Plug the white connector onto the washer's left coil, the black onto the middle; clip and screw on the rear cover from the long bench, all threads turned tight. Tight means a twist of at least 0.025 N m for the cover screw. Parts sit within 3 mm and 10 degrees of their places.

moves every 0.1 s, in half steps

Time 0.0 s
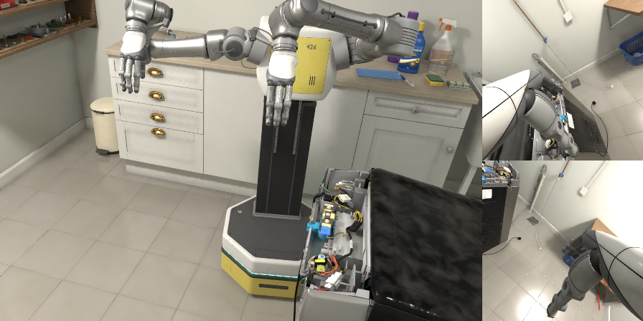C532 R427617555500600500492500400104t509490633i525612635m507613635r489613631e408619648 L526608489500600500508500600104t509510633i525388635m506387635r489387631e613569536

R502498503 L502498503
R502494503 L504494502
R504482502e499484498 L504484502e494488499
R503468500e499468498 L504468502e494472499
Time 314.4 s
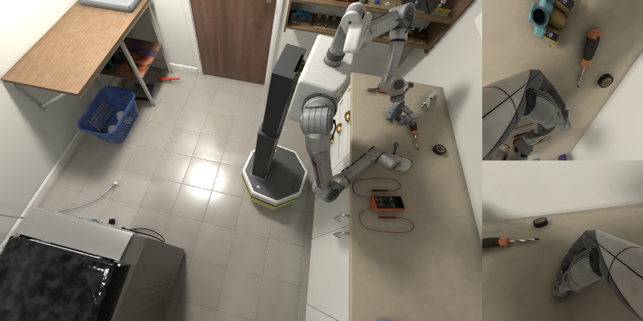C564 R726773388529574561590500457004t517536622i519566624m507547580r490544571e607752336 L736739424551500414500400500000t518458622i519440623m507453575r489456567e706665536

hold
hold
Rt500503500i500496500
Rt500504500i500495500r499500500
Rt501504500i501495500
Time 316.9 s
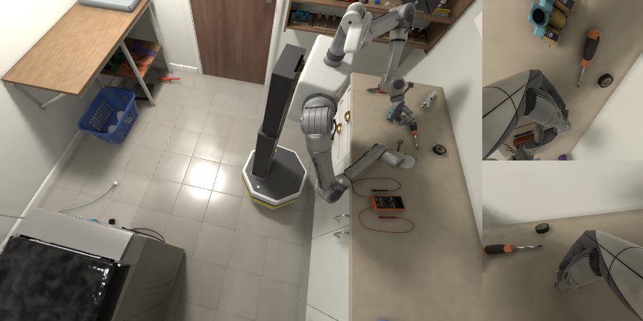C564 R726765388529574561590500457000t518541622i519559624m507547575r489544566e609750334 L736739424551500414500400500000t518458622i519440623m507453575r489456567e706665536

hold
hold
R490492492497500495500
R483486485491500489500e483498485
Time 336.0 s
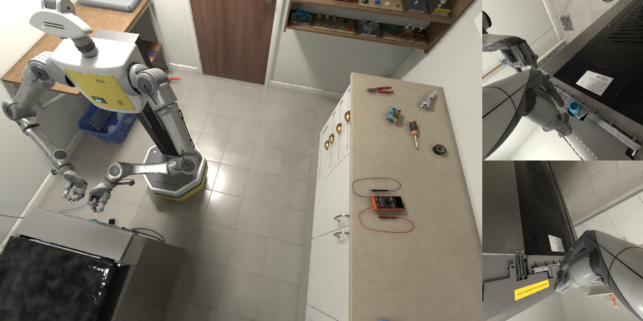C564 R292768327512486402566575497000t518541623i519559624m507547575r489544566e218727437 L329764312486520403589459479005t517464622i518434623m507453580r489456571e443740368

R476510504496494538500 L455478515524494530500
R475512506498492537500 L455480515526492529500
R474512505498490537500 L454482513525492527500
R474514505498490537500 L455482512523494525500
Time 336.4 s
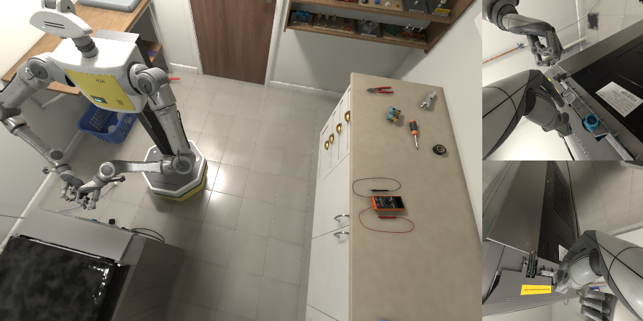C564 R287771328522487403544590498000t518541623i519559624m507547575r489544566e212715428 L319761315486534407596482479005t517464622i518434623m507453580r489456571e435745371

R476512504499490536500 L454478513525494527500
R477510505499490536500 L453478512527494528500
R477510505499490536500 L454478510528496525500
R477510505499490536500 L455478512527496523500
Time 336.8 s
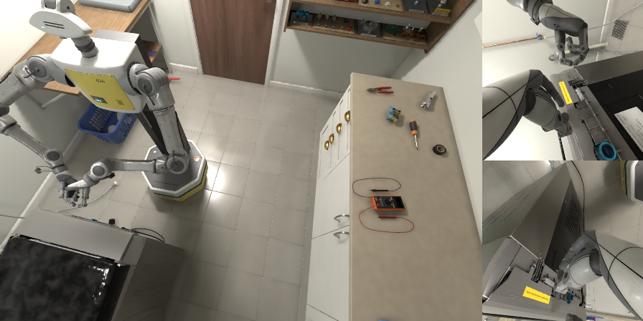C564 R282774329532493405518598499000t518541623i519559624m507547575r489544566e209705422 L309757317482549415598504481005t517464622i518434623m507453580r489456571e426748372

R480510499500490533500 L455476512526494526500
R480508491500492529500 L453478512527494528500
R483504478500496519500 L451478508528496525500
R487500465501498509500 L452476503530496524500
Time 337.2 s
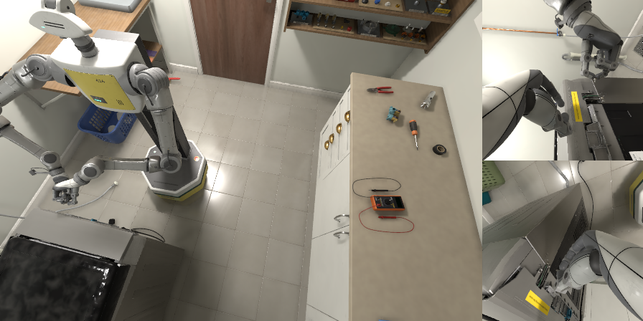C564 R278776326537499407501600500000t518541623i519559624m507547575r489544566e209699416 L298753319475562425596525488005t517464622i518434623m507453580r489456571e416751375

R492500465 L450476496530496524500
R494498473 L451476494529496522500
R498498482 L450476492529496522500
R501496490 L449476490530496521500
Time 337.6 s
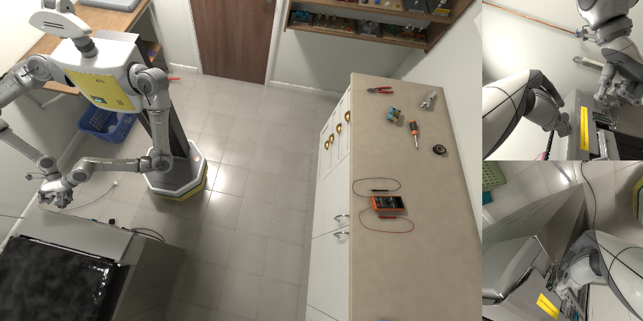C564 R276777320538500407501600500000t518541623i519559624m507547575r489544566e210699413 L286749317466572439591542499005t517464622i518434623m507453580r489456571e405751374

L450476489530498521500
L453476485527498520500
L460482471521498518500
L466486455515498512500
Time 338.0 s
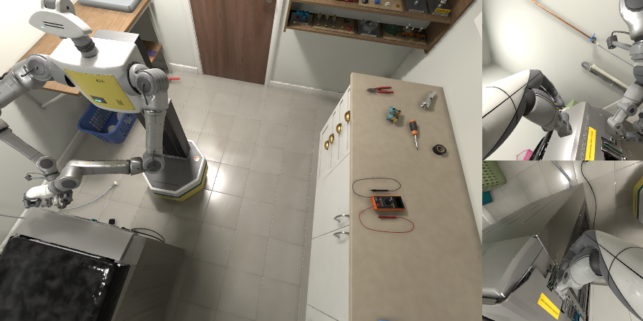C564 R276777320538500407501600500000t518541623i519559624m507547575r489544566e210699412 L275746313457577453584553509005t517464622i518434623m507453580r489456571e395748372

L476492441
L483494437
L491496449
R501498502498500501500 L495496467
